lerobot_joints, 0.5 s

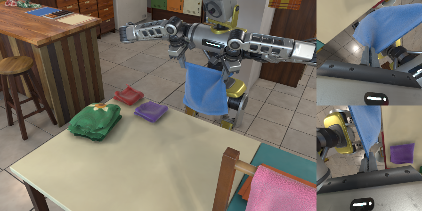R joints 95 32 -69 119 -56 101 4, 262 -70 1099, -31 11 -94, 95 5 -30, 3. L joints 122 54 -98 128 -44 86 31, 250 134 1098, -29 -22 -93, -62 -70 36, 4. Torso joints 415. Base. Camera 1286 509 1659, -68 -48 -56, -58 81 1
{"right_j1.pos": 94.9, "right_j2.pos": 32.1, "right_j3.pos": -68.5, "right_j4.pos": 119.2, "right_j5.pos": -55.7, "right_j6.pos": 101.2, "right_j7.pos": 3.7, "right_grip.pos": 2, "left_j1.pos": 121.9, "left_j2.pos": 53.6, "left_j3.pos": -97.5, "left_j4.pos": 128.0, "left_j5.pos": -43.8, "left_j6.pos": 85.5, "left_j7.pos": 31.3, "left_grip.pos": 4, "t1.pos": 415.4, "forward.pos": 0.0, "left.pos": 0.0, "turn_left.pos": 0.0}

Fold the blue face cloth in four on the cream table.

{"right_j1.pos": 91.3, "right_j2.pos": 33.2, "right_j3.pos": -70.2, "right_j4.pos": 122.9, "right_j5.pos": -58.0, "right_j6.pos": 98.7, "right_j7.pos": 4.2, "right_grip.pos": 0, "left_j1.pos": 118.6, "left_j2.pos": 54.8, "left_j3.pos": -99.2, "left_j4.pos": 131.8, "left_j5.pos": -46.9, "left_j6.pos": 82.3, "left_j7.pos": 31.6, "left_grip.pos": 0, "t1.pos": 415.4, "forward.pos": 0.2, "left.pos": 0.0, "turn_left.pos": 0.0}
